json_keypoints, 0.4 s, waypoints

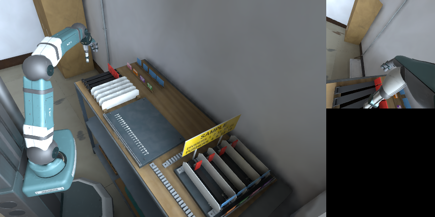R 270 588 207, 0 0 -100, 36 93 0, 96, tips 15 -12 123, 21 106 124, 4 106 125. Base. Camera 371 -599 948, 21 67 -72, 97 -23 7
{"arm": {"points": [270.2, 587.6, 327.1, 249.0, 533.5, 207.2, 291.0, 641.7, 207.1], "thumb": [15.0, -12.0, 123.1], "index": [21.2, 105.6, 124.3], "middle": [4.0, 106.3, 125.3]}, "base": [0.0, 0.0, 0.000]}

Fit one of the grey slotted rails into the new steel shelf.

{"arm": {"points": [270.2, 587.7, 427.3, 249.1, 533.6, 307.3, 291.1, 641.8, 307.3]}}
